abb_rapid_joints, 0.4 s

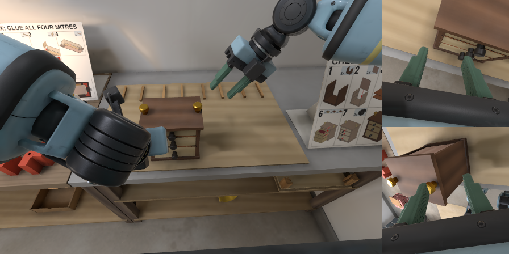R joints 127 39 -98 90 121 -64 45, 559 -110 226, 2 54 -84, 1 -84 -54, 50. L joints 149 20 -121 136 -115 72 -54, 427 87 179, 59 3 -81, 8 -100 3, 50. Torso joints 417. Base. Head -3 50. Camera 185 -5 519, 64 -3 -77, -5 -100 0
T_ROB_R: MoveAbsJ [127.0,39.0,-98.1,89.6,120.8,-63.8,44.5], vmax, fine, tool0;
T_ROB_R: g_MoveTo 50.3;
T_ROB_L: MoveAbsJ [148.7,19.9,-120.7,135.8,-114.9,71.8,-54.4], vmax, fine, tool0;
T_ROB_L: g_MoveTo 49.7;
Set_torso [416.9];
Set_base [0.0,0.0,0.0];
Set_head [-3.0,50.1];

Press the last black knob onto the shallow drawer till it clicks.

T_ROB_R: MoveAbsJ [127.1,46.3,-97.9,91.7,121.8,-66.9,40.0], vmax, fine, tool0;
T_ROB_L: MoveAbsJ [149.9,43.9,-116.4,137.9,-101.6,74.7,-74.2], vmax, fine, tool0;
Set_base [0.2,0.1,0.0];
Set_head [-3.1,50.1];
